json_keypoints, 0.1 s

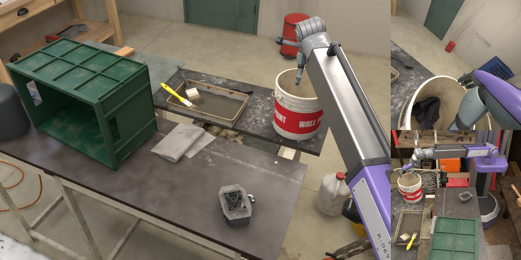R 482 -742 221, 0 0 -100, 0 -100 0, 93, tips 15 -16 119, 21 109 116, 4 111 119, -12 111 116, -28 107 95. Camera 343 299 856, 36 -66 -66, -89 -44 -4
{"arm": {"points": [481.7, -742.0, 341.3, 481.8, -685.4, 221.3, 481.6, -798.5, 221.3], "thumb": [14.9, -15.8, 118.8], "index": [21.5, 109.5, 115.6], "middle": [4.0, 111.4, 119.3], "ring": [-12.4, 110.9, 116.1], "little": [-28.0, 106.7, 95.0]}}

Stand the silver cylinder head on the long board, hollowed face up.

{"arm": {"points": [482.9, -742.3, 321.3, 483.0, -685.7, 201.3, 482.8, -798.8, 201.3], "thumb": [15.0, -15.9, 118.8], "index": [21.4, 109.2, 115.1], "middle": [4.0, 112.1, 119.1], "little": [-28.1, 106.8, 95.2]}}
